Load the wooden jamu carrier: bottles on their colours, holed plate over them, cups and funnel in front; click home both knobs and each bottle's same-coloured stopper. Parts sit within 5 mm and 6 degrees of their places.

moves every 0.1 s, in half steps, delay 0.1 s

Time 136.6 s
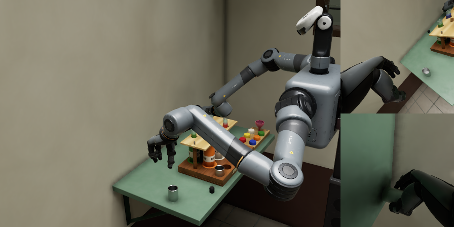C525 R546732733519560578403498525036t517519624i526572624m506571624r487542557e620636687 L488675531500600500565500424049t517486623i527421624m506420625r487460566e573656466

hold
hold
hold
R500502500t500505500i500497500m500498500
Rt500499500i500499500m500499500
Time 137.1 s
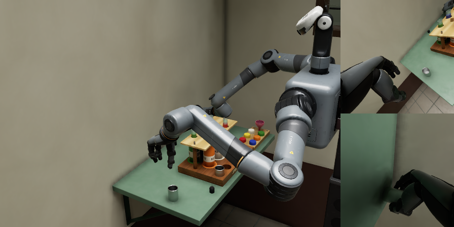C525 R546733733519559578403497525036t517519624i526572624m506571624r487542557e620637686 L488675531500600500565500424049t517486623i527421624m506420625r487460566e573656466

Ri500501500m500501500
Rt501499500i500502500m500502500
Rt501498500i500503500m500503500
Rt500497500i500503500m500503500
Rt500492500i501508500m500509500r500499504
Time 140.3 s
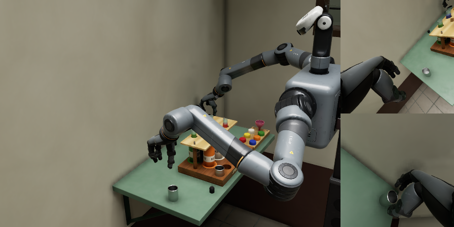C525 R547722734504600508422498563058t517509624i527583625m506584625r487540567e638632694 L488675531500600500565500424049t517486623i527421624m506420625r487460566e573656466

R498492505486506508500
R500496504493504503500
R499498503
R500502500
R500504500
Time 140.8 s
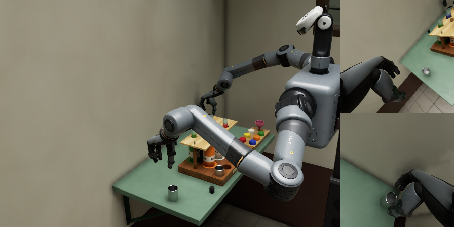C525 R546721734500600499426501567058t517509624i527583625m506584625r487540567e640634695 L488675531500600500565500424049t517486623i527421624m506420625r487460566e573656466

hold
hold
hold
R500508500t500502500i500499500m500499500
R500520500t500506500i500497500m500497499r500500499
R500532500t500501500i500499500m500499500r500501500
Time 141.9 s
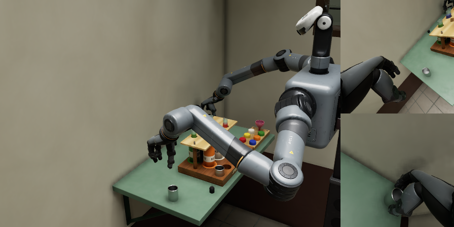C525 R546730735500600499426501567052t517513624i527581625m506581625r487540567e638639694 L487675532500600500565500424049t517486623i527421624m506420625r487460566e573656466

hold
hold
Rt500506500i499494500m500494500
Rt500511500i499489500m500488500
Rt500503500i500498500m500498500r500500499
Rt501508499i500497500m500497499r500500497
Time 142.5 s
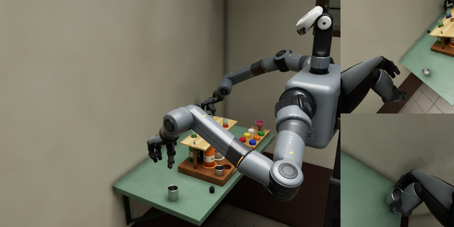C525 R546730735500600499426501567039t517519624i526574625m506574625r487540567e637640694 L488675531500600500565500424049t517486623i527421624m506420625r487460566e573656466

Rt500499500i500496500m500496500r500500499
Rt500502500i500497500m500496500
Rt500506499i500496499m500496499r500500499
Rt501514497i500496499m500496498r500500497
R500494500
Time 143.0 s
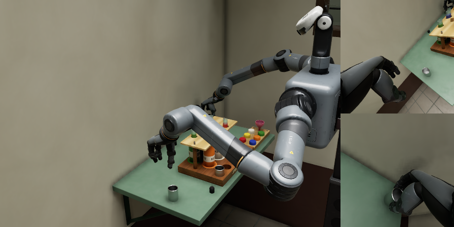C525 R546730735500600499426501567036t517520624i526573625m506572625r487540565e637640694 L488675531500600500565500424049t517486623i527421624m506420625r487460566e573656466

R500482500t501513498i499493499m500493499r500500497
R500474500r500500497
R502474499
R499480498r500500497
hold
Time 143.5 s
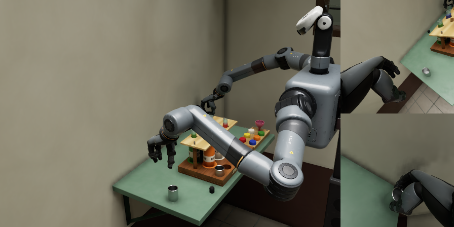C525 R546725735500600499426500567034t516521623i526572625m506572625r487540560e639637694 L488675531500600500565500424049t517486623i527421624m506420625r487460566e573656466

R500498500
Rm500494498r500501498
hold
R502494499
R503482497t502513497r500501499
R503460492
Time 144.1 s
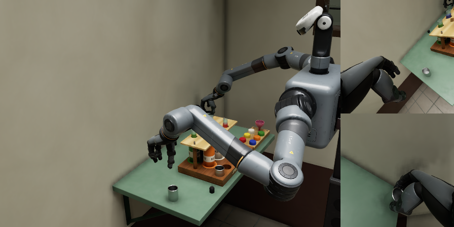C525 R546725734500600499426501567034t516521624i526572625m506572625r487541557e639636695 L488675531500600500565500424049t517486623i527421624m506420625r487460566e573656466

R504436485
R505416476
R506402467
R506396458500502500500
R505396450500506500500
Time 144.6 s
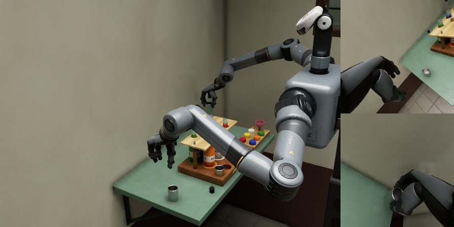C525 R547707730500600500426500567034t517521623i526572625m506572625r487542557e646625696 L488675532500600500565500424049t517486623i527421624m506420625r487460566e573656466

R502406438499512498500e518442492
R500418428499514498500e507448491
R496434419499514498500e502458490
R495450413499514498500e492468491
R493466403499514498500e481474491
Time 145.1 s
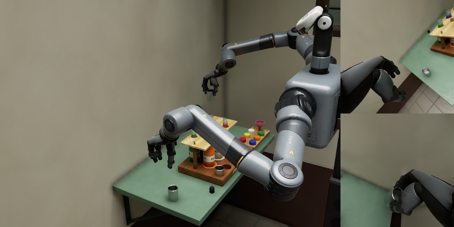C525 R547682710500600500434500575034t517521623i526572625m506572625r487542557e650610694 L488675531500600500565500424049t517486623i527421624m506420625r487460566e573656466

R492478395499516498500e469476489
R494486389499518498500
R497490386499518498500
R505490385500518500500
R512492386500518500500
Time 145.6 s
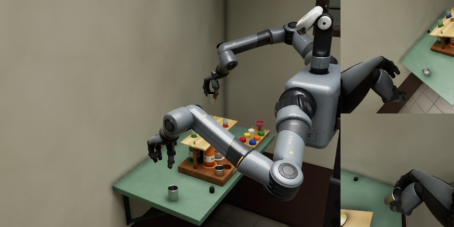C525 R546677681501600499446501584034t517521623i526572625m506572625r487542557e640604690 L487675531500600500565500424049t517486623i527421624m506420625r487460566e573656466

R520494389499518498500
R523492390499518498500
R527492391499518498500
R532496391499518498500e441482464
R533498390499518498500
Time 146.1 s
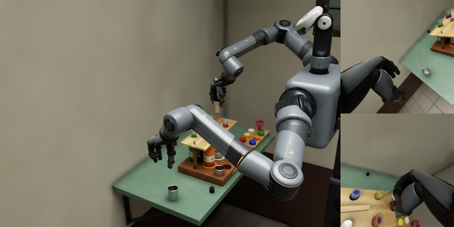C525 R552676655501600499460501592034t517521623i526572625m506572625r487542557e629601685 L488675531500600500565500424049t517486623i527421624m506420625r487460566e573656466

R533498390499518498500
R532502391499516498500
R531508393499514498500e430496438
R528514397500514500500e435482424
R524520403500512500500e438490422
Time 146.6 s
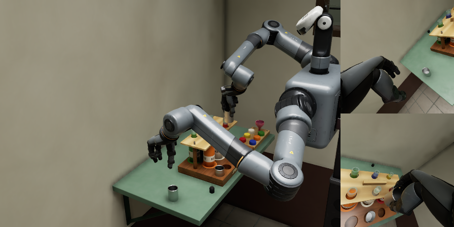C525 R561676626502600499474501597034t517521623i526572625m506572625r487542557e611599672 L488675531500600500565500424049t517486623i527421624m506420625r487460566e573656466

R519528412499508498500e444508430
R512536425499506498500
R505544441
R497552453
R491562469
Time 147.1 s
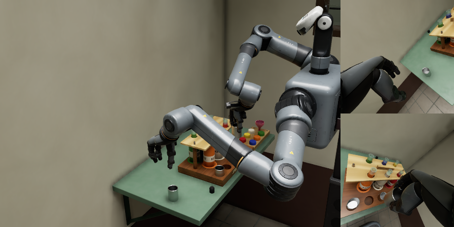C525 R565684604503600500482500598034t517521623i526572625m506572625r487542557e596601653 L488675531500600500565500424049t517486623i527421624m506420625r487460566e573656466

R484570483
R476576499
R468582516
R465582526e489554505
R468576531e493554509
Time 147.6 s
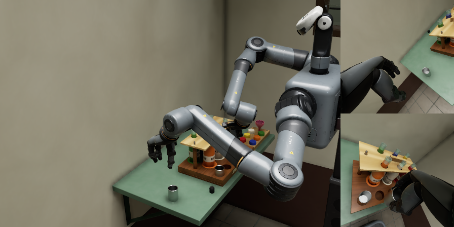C525 R560704600503600500482501598034t517521623i526572625m506572625r487542557e590612646 L488675531500600500565500424049t517486623i527421624m506420625r487460566e573656466

R473562529e496540506
R483546520e498530505
R491528510e499518503
R497512503
R500502500
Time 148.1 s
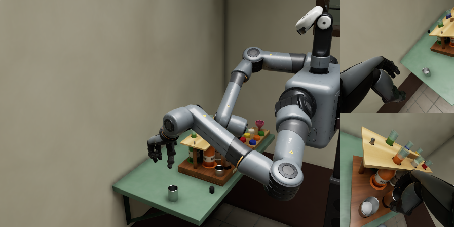C525 R553719606503600500482501598034t517521623i526572625m506572625r487542557e588623648 L487675531500600500565500424049t517486623i527421624m506420625r487460566e573655466

R500500500
hold
Rt501512498i500494499m500493497r500501500
hold
hold
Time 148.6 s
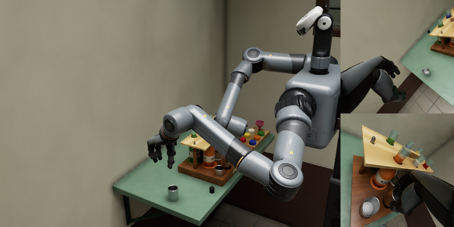C525 R553719606503600500482501598034t517521623i526572625m506572625r486542557e588623647 L488675531500600500565500424049t517486623i527421624m506420625r487460566e573656466

R504504500
R507506501501500502500
R507510501
R504512500
R502516499
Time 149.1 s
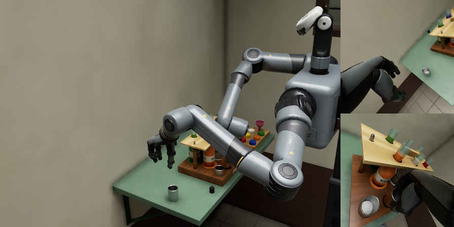C525 R554721606502600500482500598034t517521623i526572625m506571624r486543557e588623647 L488675531500600500565500424049t517486623i527421624m506420625r487460566e573656466

R500516500
R500514500
R500510500
hold
hold
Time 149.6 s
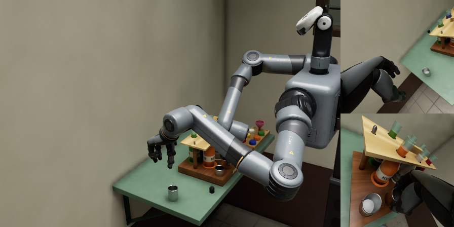C525 R555725606502600500482500598034t517521623i526572625m506571624r486543557e588626646 L487675531500600500565500424049t517486623i527421624m506420625r487460566e573656466

hold
R502508499
R502514499
R501516502
R501514502
R500508500
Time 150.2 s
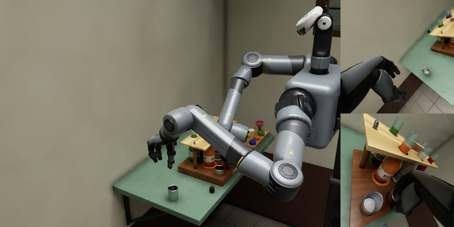C525 R555727606502600500482500598034t517521623i526572625m506571624r486543557e587628646 L488675531500600500565500424049t517486623i527421624m506420625r487460566e573656466

hold
R500502500
hold
Rt501510499i500496500m500495499 L501502502t500502500i500497500m500497500
R500504500t500503500i500499500m500498500 L501508508500502500500t500503500
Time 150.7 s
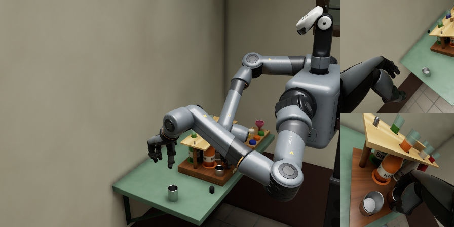C525 R555728607502600500482500598034t517521623i526572625m506571624r486543557e587628646 L488675531500600500565500424049t517486623i527421624m506420625r487460566e573656466

Rt500499500i500501500m500501500 L503520518499506503500i500497500
Rt500499500i500501500m500501500 L508538534498516505500
Rt500498500i500502500m500502500 L512556547496524506500
R500498500t500498500i500502500m500502500 L514566557497530508500
R500496500t500494500i501506500m500506500r500499501 L515572561498534512500
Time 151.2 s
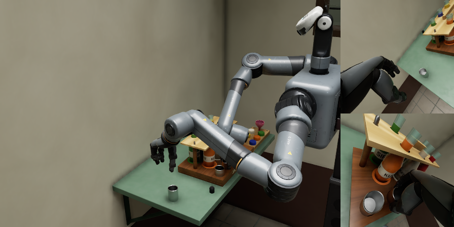C525 R555728606502600500482500598038t516519624i526574625m506573624r486543557e587628646 L489683538497600499556501417055t516489623i527417625m506417625r487460566e572657467

R500486500r500499505 L517574560497536512500
R501474497r500497507 L516572558497538512500
R503452492m500502500r500498507 L515574555496538511500
R505432487r500499505 L511578552498536510500
R505414487r500500503 L509578546498532510500
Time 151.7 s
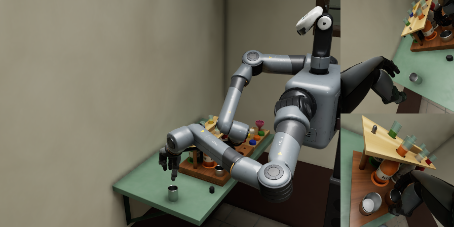C525 R555723606502600500482500598050t516513624i527580625m506579624r487540563e588625646 L493703554486599498526501403055t516489623i527417625m506417625r487460566e568659470

R507406491 L508572540498526510500
R507408506r500500501 L508556529499518507500
R507416521 L505538517501510502500
R508426538 L502520510501504502500
R508434553500498500500 L502508504
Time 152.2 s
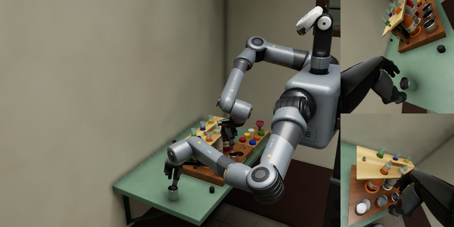C525 R556699606501600500482500598050t516513624i527580625m506580624r487540566e592610651 L494719563480598500505501400055t516489623i527417625m506417625r487460566e563664474

R504444570500494500500
R503454584500492500500 L500500500
R502464597500490500500 L500500500
R502472606500488500500
R503480610500486500500
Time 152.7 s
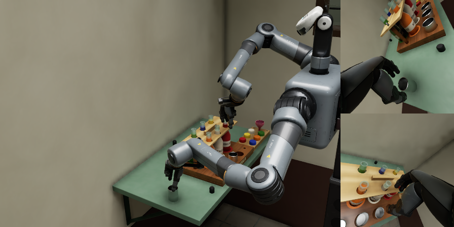C525 R557685625501600500476501597050t516513624i527580625m506580624r487540566e607600668 L494721564479598500504501400055t516489623i527417625m506417625r487460566e563664475

R504484611500484500500 L500500500
R504486611500484500500
R506488611502484499500
R508490610502484499500
R508490610500484500500
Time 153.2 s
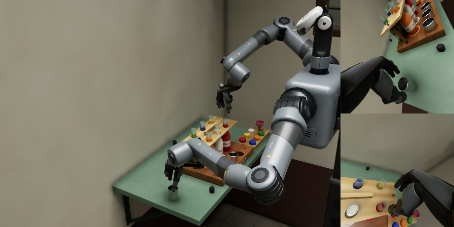C525 R558681655501600499462501593050t516513624i527580625m506580624r487540566e631598684 L494721564479598500504501400055t516489623i527417625m506417625r487460566e563664475

R512488610501484502500
R517490610501484502500
R520490609500484500500e583510512
R525490609500486500500e579508506
R532492606500486500500e577512502
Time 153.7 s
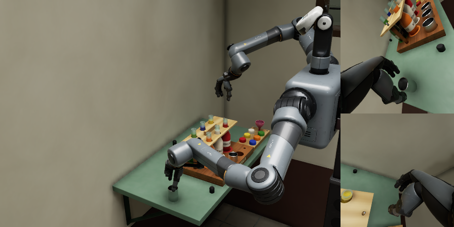C525 R562678684501600499448501586050t516513624i527580625m506580624r487540566e655601691 L494721564479598500505501400055t516489623i527417625m506417625r487460566e563664475

R540494603500486500500e575516498
R550496596500486500500e574516495
R555496588501488502500
R551498574501490502500
R541498556500494500500
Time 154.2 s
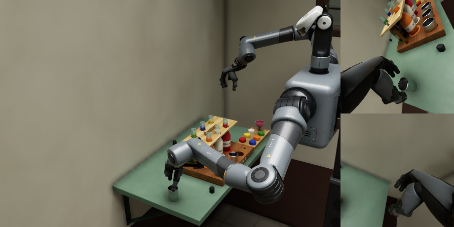C525 R573676711500600499438501579050t516513624i527580625m506580624r487540566e675605690 L494721564479598500505501400055t516489623i527417625m506417625r487460566e563664475

R527498538500496500500
R515498524
R507500510
hold
hold
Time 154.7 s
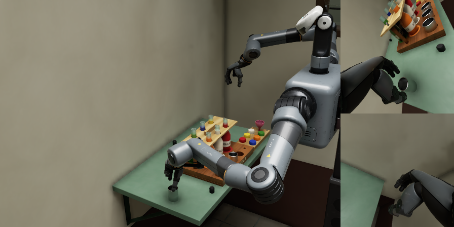C525 R580676721500600499435500576050t516513624i527580625m506580624r487540566e682606688 L494721564479598500505501400055t516489623i527417625m506417625r487460566e563664475

L500508500t500498500i500501500
L498518501t500499500m500501500
L498530501
L498536501
L500532500
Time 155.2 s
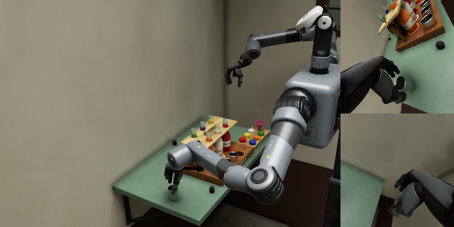C525 R580676721500600499435500576050t516513624i527580625m506580624r487540566e681606688 L494726564479598500504501400054t517488623i527418625m506418625r487460566e563666475

L500520500
L500510500
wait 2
Lt500497500i500503500m500503500
Lt500492500i499508500m500508500
Lt500496500i499505500m500506500
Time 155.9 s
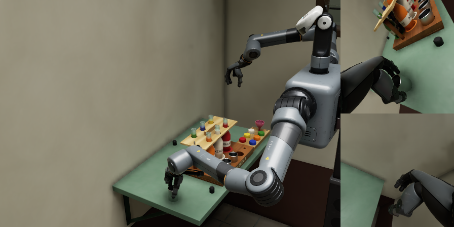C525 R580676721500600499435500576050t516513624i527580625m506580624r487540566e681606688 L494729564479598500505501400053t517488623i527419625m506419625r487460566e563668476

Lt500495500i500502500m500502500
Lt500499500i500502500m500502500
Lt500496500i500505500m500505500
Lt500496500
Lt500496500i500505500m500504500
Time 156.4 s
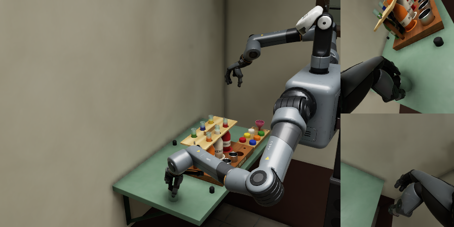C525 R580676721500600499435500576050t516513624i527580625m506580624r487540566e681606688 L494729564479598500505501400038t517481624i526427625m506427625r487460566e563668476

Li500501500m500501500
Lt501491499i500502500m500503499r500500498
Lt501486497i500505499m500505498r500500497
Lm500506498
L500498500t501486497i499508498m500508497r500500497
L500488500r500500497
L500478500m500508498
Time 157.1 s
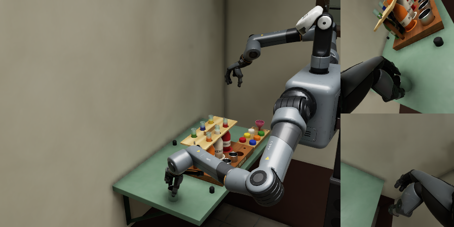C525 R580676721500600499435500576050t516513624i527580625m506580624r487540566e681606688 L494729564479598500505501400035t517479623i526428625m506428625r487460563e563668476

L500474500r500500497
L502476499t501488498i500506499m500507499
L500484500t501490499i500505500m500506499r500499497
L500496500499500498500
Li500505499r500499498
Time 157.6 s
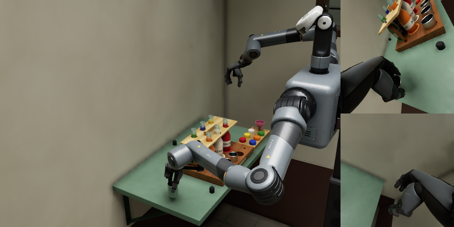C525 R580676721500600499435500576050t516513624i527580625m506580624r487540566e681606688 L494724564479598500505501400035t517480624i526428625m506428625r487460559e563665475

Lr500499499
L500498500
L503488501
L503474503
L505450507
